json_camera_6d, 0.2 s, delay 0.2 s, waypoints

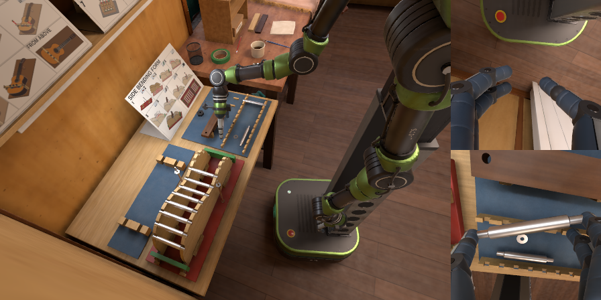R -10 -123 1245, 10 56 82, 14 -83 54, 118, tips 0 -69 148, 12 72 147, -12 60 151. L 455 346 1147, 10 56 82, 99 2 -14, 34, tips 0 26 146, 12 -25 147, -12 -25 147. Base. Camera 1846, -10 -55 -83
{"right": {"position": [-0.010, -0.123, 1.245], "rotation": [-0.985, -0.057, 0.160, 0.136, -0.829, 0.543], "gripper": 0.118, "thumb": [0.000, -0.069, 0.148], "index": [0.012, 0.072, 0.147], "middle": [-0.012, 0.060, 0.151]}, "left": {"position": [0.455, 0.346, 1.147], "rotation": [0.094, -0.830, 0.549, 0.990, 0.020, -0.139], "gripper": 0.034, "thumb": [0.000, 0.026, 0.146], "index": [0.012, -0.025, 0.147], "middle": [-0.012, -0.025, 0.147]}, "base": [0.000, 0.000, 0.000]}

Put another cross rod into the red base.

{"right": {"position": [-0.020, -0.092, 1.194], "rotation": [-0.971, 0.235, -0.038, -0.215, -0.798, 0.563], "gripper": 0.104, "thumb": [0.000, -0.060, 0.150], "index": [0.012, 0.058, 0.151], "middle": [-0.012, 0.060, 0.151]}, "left": {"position": [0.455, 0.347, 1.147], "rotation": [0.094, -0.829, 0.551, 0.990, 0.021, -0.138], "gripper": 0.034, "thumb": [0.000, 0.026, 0.146], "index": [0.012, -0.025, 0.147], "middle": [-0.012, -0.025, 0.147]}, "base": [-0.001, 0.000, 0.000]}
